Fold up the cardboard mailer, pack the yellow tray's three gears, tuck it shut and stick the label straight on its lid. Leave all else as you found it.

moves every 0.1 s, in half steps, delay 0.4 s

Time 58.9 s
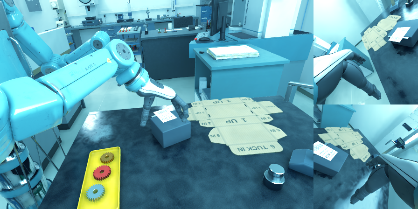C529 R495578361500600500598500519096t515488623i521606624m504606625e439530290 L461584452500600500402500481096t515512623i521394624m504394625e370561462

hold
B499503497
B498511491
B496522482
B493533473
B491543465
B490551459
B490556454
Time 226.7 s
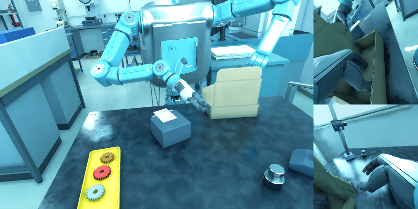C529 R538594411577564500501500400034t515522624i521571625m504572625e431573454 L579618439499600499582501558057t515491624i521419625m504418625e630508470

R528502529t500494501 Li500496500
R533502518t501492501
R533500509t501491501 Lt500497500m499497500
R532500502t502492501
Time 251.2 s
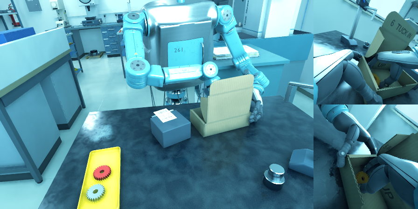C529 R565617416501600500579499438039t515517624i521571626m504572625e473562419 L576612419413540472470500595096t514522617i522382618m504386620e617592528

Rt500499500i500502500m500502500
Rt500498500i500503500m500503500
Rt500495500i500509500m500507500
Rt501494500i500512500m500507500
Ri500512500m500507500
Rt501496500i500509500m500506500
R498500499i499506500 Lt501499501i499502501
R498484499m500505501
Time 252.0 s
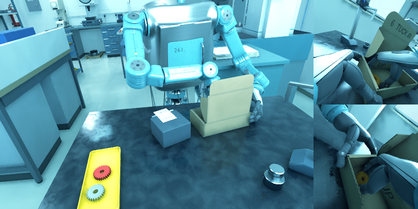C529 R565617416501600500579500438045t514514624i521573625m504575625e473562419 L576612419413540472470500595096t514522617i522382618m504386620e617592528

R496460498t500502500i499500500m500502500
R491430505t500506500i500497500m500499500 Li499503501
R484412510t500516499i500491500m500494499
R464410509t501524497i500485499m500491499e473452478
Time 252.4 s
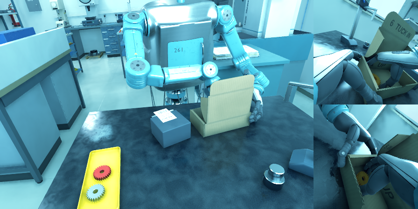C529 R565617417500600500579500438059t515509624i521585625m504581625e473562419 L576612419413540472470500595096t515522617i522382618m504386620e617592528

R447418503t501523495i500484498m500491498 Lt501497501i500503501m500501501
R433426496500498500500t500491501i501503500m500503501 Lt501496502
R426434493m500506501 Lt501495502
R418440489501498503500 Lm500502500
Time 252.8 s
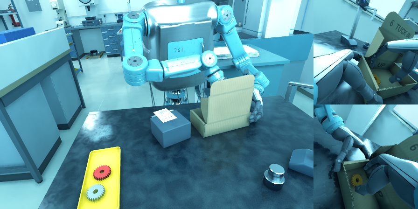C529 R563604418500600500579499438053t515514624i521583625m504581625e472557416 L576612419413540472470500595096t515523617i521383618m504386620e617592528

R417446484501498503500 Lt500496501
R414452476502498501500e407460513 Lt500497501
R412460471502498501500e398462522
R411472464500498500500e401470534
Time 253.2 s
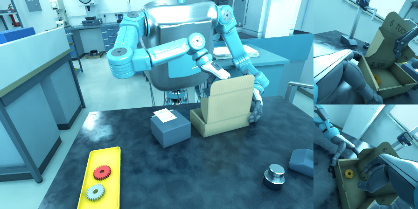C529 R550588417501600499579499439042t516520624i521577625m504578625e459548413 L576612419413540472470500595096t515522618i521384618m504386621e617592528

R412486457500496500500e406478543
R413498449e412482549
R416508444
R420518441502498501500
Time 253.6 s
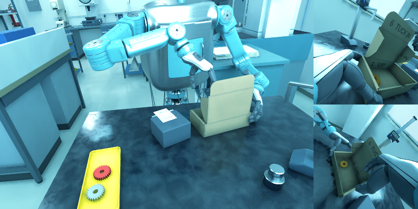C529 R531577413500600500580500440052t515513625i521581625m504581625e440540416 L576612419413540472470500595096t515521618i521384618m504386621e617592528

R422526440
R426532437499498502500
R428536438
R429540439500498500500
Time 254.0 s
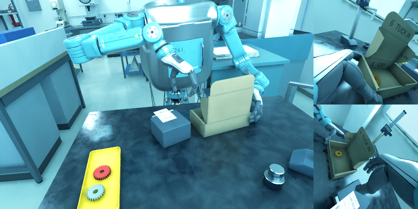C529 R513576403501600500581499442052t515513625i521581625m504581625e420536426 L576612419413540472470500595096t515521618i521384618m504386621e617592528

R429540439
R429542439
R429542441499498502500
R427538440
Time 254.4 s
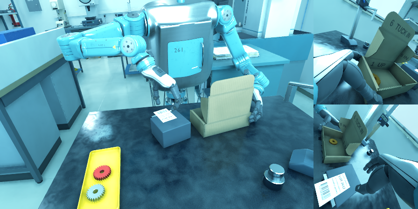C529 R496583390500600500582500443052t515513625i521581625m504581625e411535434 L576612419413540472470500595096t515521618i521384618m504386621e617592528

R426536442
R425536444
R422534445498498499500e509508491
R420530446e511504487
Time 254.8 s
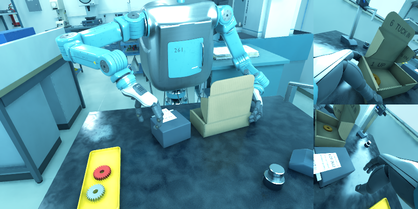C529 R481592377500600501583500444052t515513625i521581625m504581625e409536438 L576612419413540472470500595096t515521618i521384618m504386621e617592528

R417524447e515512487
R416522448499498502500e523518480
R420520455
R450512471
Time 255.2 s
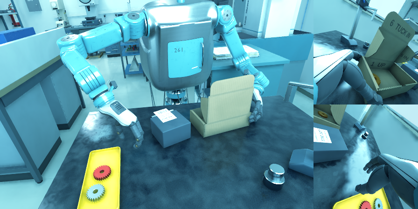C529 R465599365500600501583500445052t515513625i521581625m504581625e409538437 L576612419413540472470500595096t515521618i521384618m504386621e617592528

R481506489
hold
hold
R497518501t500498500i500502500m500502500
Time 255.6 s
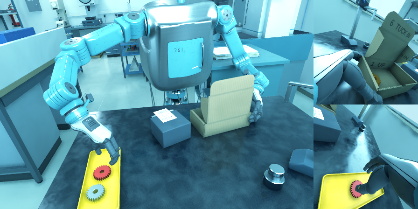C529 R447604354501600500584499445052t515513625i521581625m504581625e414541433 L576612419413540472470500595096t515521618i521384618m504386621e617592528

R497536501t500493500i500506500m500506500
R499542502m500506500
R500536500
R500530500
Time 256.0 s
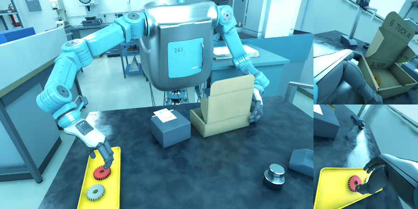C529 R445605353500600500584500445052t515513625i521581625m504581625e415542432 L576612419413540472470500595096t515521618i521384618m504386621e617592528

R500524500
R499522502
R499522502
hold
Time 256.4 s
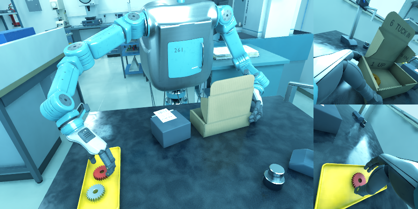C529 R445612353500600500584500445064t515507625i521586625m504586625e417545431 L576612419413540472470500595096t515521618i521384618m504386621e617592528

R500506500
hold
hold
Rt500502499i500497500m500498500
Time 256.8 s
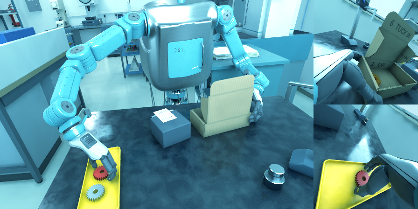C529 R444617353500600500584500445065t515506625i521586625m504586625e419548431 L576612419413540472470500595096t515521618i521384618m504386621e617592528

Rt500504499i500495500m500495500
Rt500505500i500494500
Rt500506500i500494500m500495500
Rt499506500i500495500m500495500
Ri500495500m500496500
Rt500505500i500495500m500496500
Rt500505500m500496500
Rt500500501i500495500m500501500
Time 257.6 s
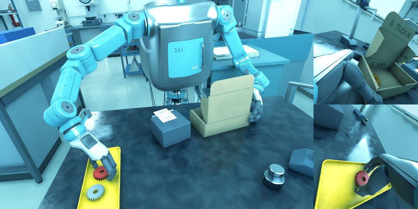C529 R445617353500600500584499445058t516509624i521582625m504582625e419548431 L576612419413540472470500595096t515521618i521384618m504386621e617592528

Ri500495500m500501500
Ri500495500
Rt500501500i499500500
Rt500508499i499497500m500498500
Rt501514498i499493499m500496499
Rt501517497i500490498m500495499
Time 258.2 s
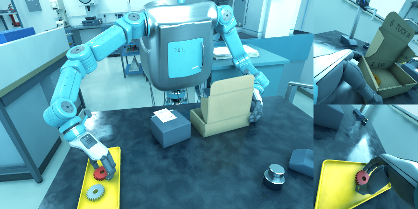C529 R445617353500600500584499445050t515512624i521577625m504578625e419548431 L576612419413540472470500595096t515521618i521384618m504386621e617592528

Rt501515498m500495499
Rt501516498i500488498m500493499
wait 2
R499496502
R499482502
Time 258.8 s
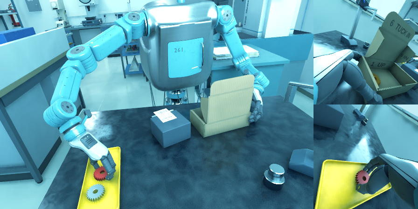C529 R445617353500600500584499445047t515515624i521576625m504578625e419548431 L576612419413540472470500595096t515521618i521384618m504386621e617592528

R502456501
R508438502
R536434508
R558440513
R544464510
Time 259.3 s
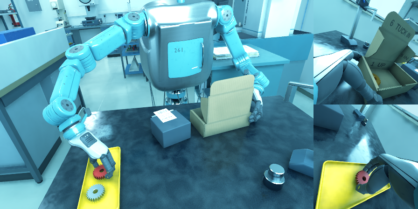C529 R445616353500600500584500445046t515515624i522575625m504577625e418547431 L576612419413540472470500595096t515521618i521384618m504387621e617592528

R518488504
hold
hold
R535478510e496484500
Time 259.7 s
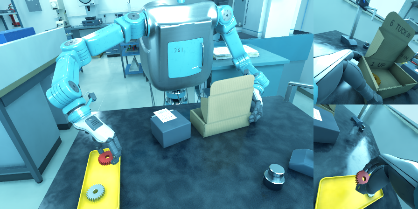C529 R453602355500600500584500445046t515515624i522575625m504577625e414541433 L576612419413540472470500595096t515521618i521384618m504386621e617592528

R571456523
R584448538500498500500
R581450548
R576452554
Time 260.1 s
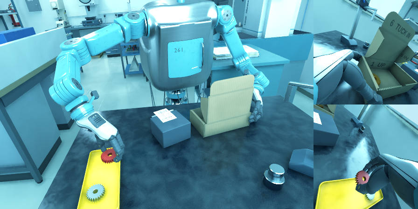C529 R454601355500600500584500445046t515515624i522575625m504577625e414541433 L576612419413540472470500595096t515521618i521384618m504387621e617592528

R576456559
R573460564
R571462570501498498500
R569466573
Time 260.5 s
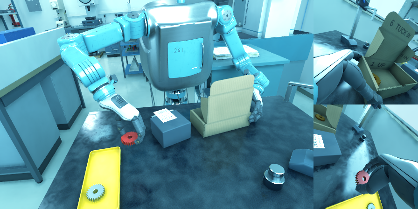C529 R472590364500600500584500446046t515515624i522575625m504577625e412536434 L575612419413540472470500595096t515521618i521384618m504387621e617592528

R567472577e505488494
R566476579
R566478579
R569486578
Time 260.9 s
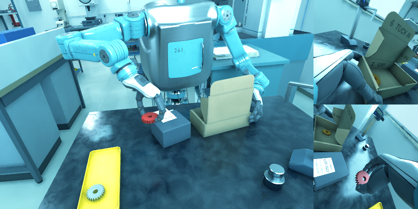C529 R487581378500600499585500447046t515515624i522575625m504577625e411534435 L576612419413540472470500595096t515521618i521384618m504387621e617592528

R571492579500498500500
R572498577
R573506573
R579516567503500499500e572518453
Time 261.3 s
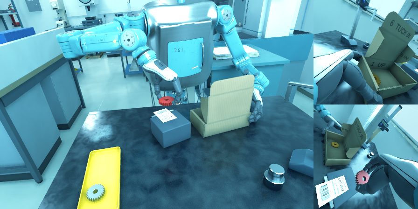C529 R500577392500600499585500447046t515515624i522575625m504577625e413533433 L576612419413540472470500595096t515521618i521384618m504386621e617592528

R583526558503498499500e583526453
R586538544e592532458
R585548530
R585558512
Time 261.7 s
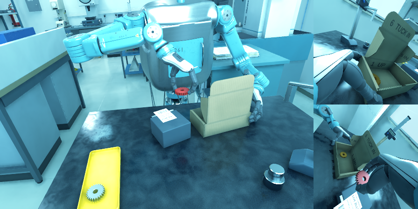C529 R518577410500600499585500448046t515515624i522575625m504577625e422535425 L576612419413540472470500595096t515521618i521384618m504387621e617592528

R581564497
R573570486
R563574479
R539578479
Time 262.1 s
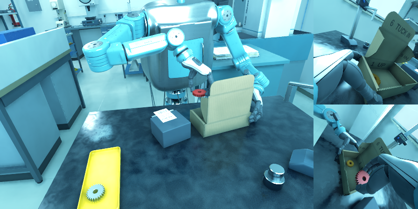C529 R536585419500600500586500448046t515515624i522575625m504577625e441542416 L576612419413540472470500595096t515521618i521384618m504387621e617592528

R518580482e512532512
R505572485
R501560489
R498544495
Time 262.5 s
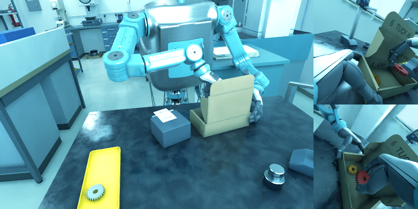C529 R551601416500600501586500448046t515515624i522575625m504577625e457552414 L576612419413540472470500595096t515521618i521384618m504387621e617592528

R499530497
R500516500
R500506500
hold
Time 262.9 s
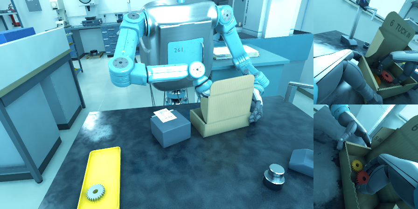C529 R552615413500600500586500448046t515515624i522575625m504577625e459558417 L576612419413540472470500595096t515521618i521384618m504387621e617592528

hold
Rt500509499i500495499m500497499
Rt500499500i500499500m500499500
Ri500501500m500501500
Rt500498500i500502500m500502500
Rt500498500i500503500m500503500
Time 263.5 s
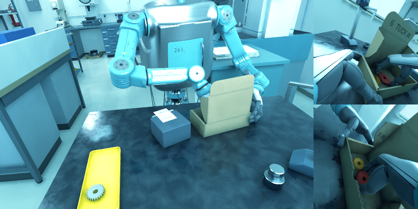C529 R552617413500600500586500448046t515514624i522575625m504577625e459560418 L576612419413540472470500595096t515521618i521384618m504386621e617592528

Rt500497500i500503500m500503500
Rt500493500i500509500m500508500
Ri499510500m500508500
Rt501493500i499510500m500508500
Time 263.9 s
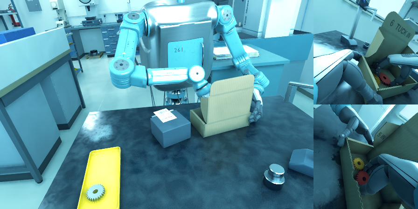C529 R553617413501600500586500448050t515512624i522576625m504578625e459560418 L576612419413540472470500595096t515521618i521384618m504386621e617592528

Ri499507500
R497492501m500503501
R497472501i500499500
R498442504t500503500
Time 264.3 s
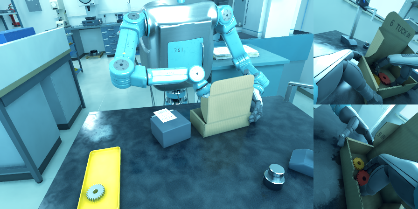C529 R553617413501600500586500448061t515508624i521585625m504585625e459560418 L576612419413540472470500595096t515521618i521384618m504386621e617592528

R497416512t500512500i500493501m500496500
R484404515499502502500t500502500i500499500m500500499e489450481
R463406509499508502500t500509500i500493500m500496500e475446483
R446412501500512500500t499497500i501500500m500498500
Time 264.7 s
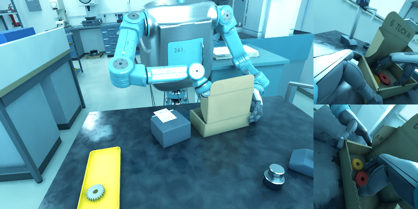C529 R552613413500600500586500448068t516505624i521589625m504589625e458559417 L576612419413540472470500595096t515521618i521384618m504387621e617592528

R436418498500514500500m500498500
R431424491502516501500i500503500
R424434483502516501500
R417444473502518501500t500499500
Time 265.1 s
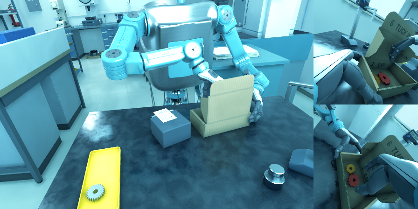C529 R547594415500600499584500445057t516513624i521583625m504586625e455550414 L576612419413540472470500595096t515521618i521384618m504386621e617592528

R414452467499518502500
R413464460499516502500e421464535
R413478451500516500500
R413492445502516501500
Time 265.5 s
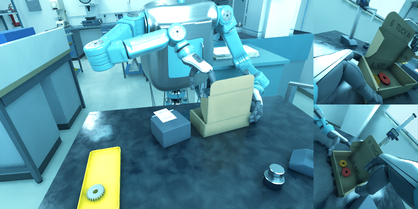C529 R531578413501600500577500436061t515509624i521585625m504585625e443541415 L576612419413540472470500595096t515521618i521384618m504387621e617592528

R416502439502516501500
R418510436500514500500
R420518435500512500500
R426526433500512500500
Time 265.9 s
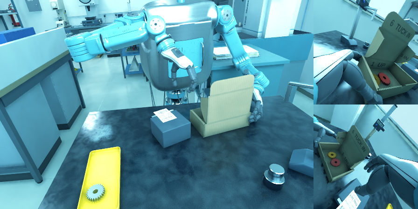C529 R515572405500600499569499428061t515509624i521585625m504585625e425534423 L576612419413540472470500595096t515521618i521384618m504386621e617592528

R428532432499512502500
R429536430499510502500
R432538429500508500500
R434540430500508500500
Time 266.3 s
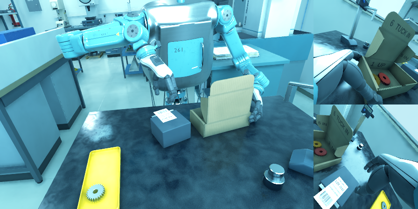C529 R495574390500600500560500420061t515509624i521585625m504585625e412533433 L576612419413540472470500595096t515521618i521384618m504386621e617592528

R436542431497508501500
R438544430497508501500e504504495
R439546428500508500500
R439546428500508500500
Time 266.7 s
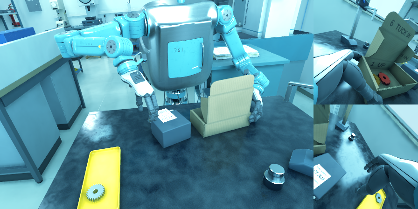C529 R480582375500600501555501416061t515509624i521585625m504585625e408533438 L576612419413540472470500595096t515521618i521384618m504387621e617592528

R439546428500506500500
R439544428497506501500
R440542427497506501500
R438538426
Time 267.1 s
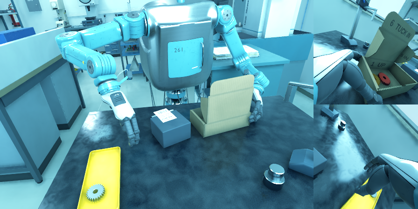C529 R468590362500600500550500414061t515509624i521585625m504585625e409535437 L576612419413540472470500595096t515521618i521384618m504387621e617592528

R435532424500502500500
R446522441
R474510472499502502500
hold
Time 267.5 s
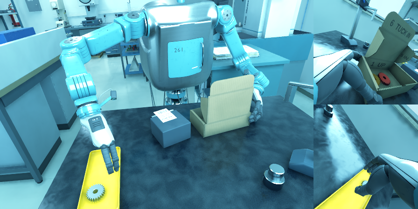C529 R453601345500600500546500411061t515509624i521585625m504585625e414539432 L576612419413540472470500595096t515521618i521384618m504386621e617592528

hold
R500500500
R500514500
R498538499
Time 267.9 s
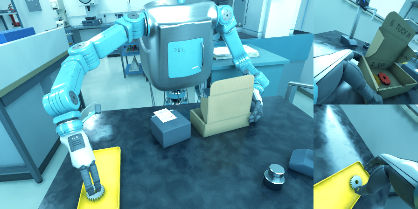C529 R445605335500600501545500411061t515509624i521585625m504585625e424544425 L576612419413540472470500595096t515521618i521384618m504386621e617592528

R496550498
R496546498
R500536500
R500530500
